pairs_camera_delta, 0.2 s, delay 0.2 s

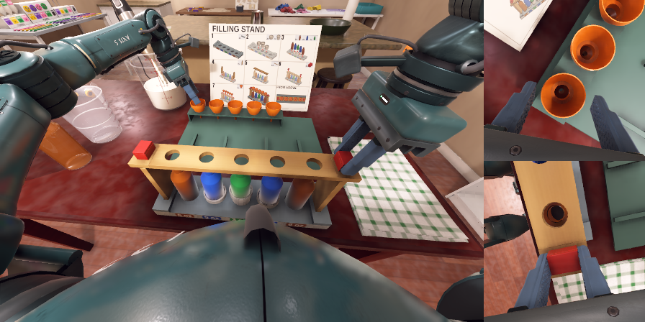R 179 -3 276, -14 63 77, 8 -76 64, 31. L -167 -236 579, 34 54 77, 26 74 -62, 64. Base. Head 5 50. Camera 394, 0 -65 -76

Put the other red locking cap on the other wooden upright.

R: position x=+0 y=+4 z=+4 rotation rx=-0.1 ry=-0.2 rz=+0.0 grip=-10 | L: position x=+0 y=+0 z=+0 | base forward=+0 left=+0 turn_left=+0.0
